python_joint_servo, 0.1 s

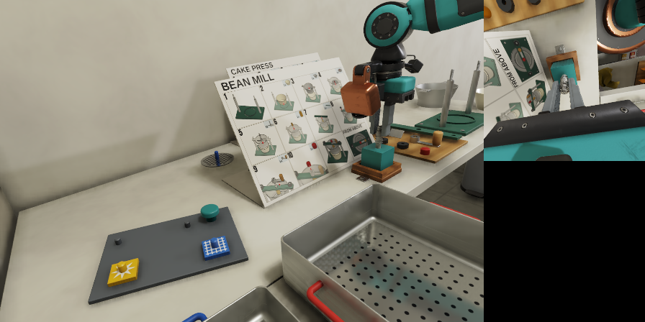R joints 40 -17 121 0 76 -71, 377 -265 113, 0 0 -100, -52 86 0, 17. Camera 712 349 343, 0 -92 -40, -99 5 -11
arm.servo_j([0.696, -0.301, 2.107, -0.001, 1.332, -1.240])
arm.gripper.move(0.017)

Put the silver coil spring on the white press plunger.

arm.servo_j([0.695, -0.298, 2.118, -0.001, 1.318, -1.239])
arm.gripper.move(0.011)
